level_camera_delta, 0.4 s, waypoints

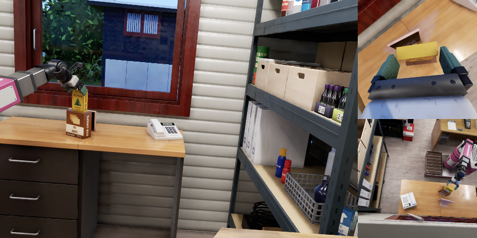R -516 259 1661, 32 66 68, 90 1 -44, 94. Camera 516, 2 22 98, 100 -9 0

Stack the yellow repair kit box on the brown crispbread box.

R471453441500500500501
